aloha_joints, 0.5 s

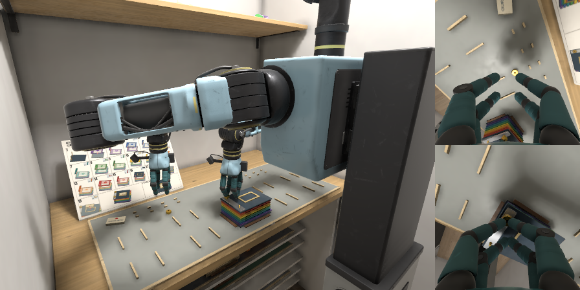R joints 69 9 -96 103 -113 86 -26, 324 53 100, 1 0 -100, 54 -84 1, 3, tips 19 -10 129, 19 9 129, -19 6 131, -19 -4 131. L joints 75 58 -91 105 -101 79 18, 457 253 126, 0 0 -100, 87 -49 0, 24, tips 18 20 131, 19 -20 131, -19 -20 131, -19 20 131. Torso joints 746. Base. Camera -256 520 501, 78 -55 -29, -58 -82 -1
[1.310, 1.016, -1.581, 1.830, -1.767, 1.379, 0.316, 0.22, 0.018, 0.020, 0.131, 0.019, -0.020, 0.131, -0.019, -0.020, 0.131, -0.019, 0.020, 0.131, 1.202, 0.156, -1.674, 1.799, -1.971, 1.507, -0.459, 0.02, 0.019, -0.010, 0.129, 0.019, 0.009, 0.129, -0.019, 0.006, 0.131, -0.019, -0.004, 0.131, 0.746, 0.000, 0.000, 0.000]

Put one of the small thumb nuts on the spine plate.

[1.310, 1.016, -1.581, 1.828, -1.766, 1.379, 0.315, 0.22, 0.018, 0.020, 0.131, 0.019, -0.020, 0.131, -0.019, -0.020, 0.131, -0.019, 0.020, 0.132, 1.043, 0.078, -1.535, 1.707, -2.097, 1.633, 0.764, 0.00, 0.019, 0.008, 0.119, 0.019, -0.020, 0.111, -0.019, -0.026, 0.107, -0.019, 0.029, 0.106, 0.746, 0.000, 0.000, 0.000]
